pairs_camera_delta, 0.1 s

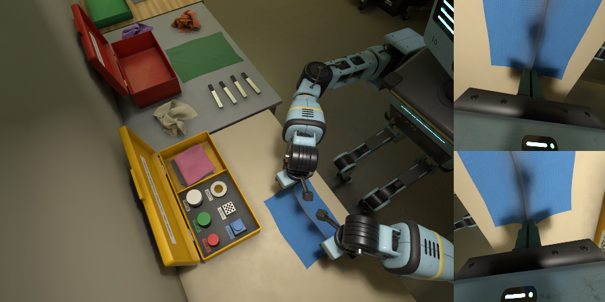R 218 122 838, 6 49 87, -90 41 -17, 2. L 319 292 737, 5 49 87, 88 -43 19, 2. Base. Camera 1651, -5 -49 -87

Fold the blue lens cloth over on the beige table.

R: position x=+1 y=-12 z=-18 rotation rx=+0.1 ry=+0.1 rz=+0.0 grip=-2 | L: position x=+1 y=-13 z=-18 rotation rx=+0.0 ry=+0.1 rz=-0.1 grip=-2 | base forward=+0 left=+0 turn_left=+0.0
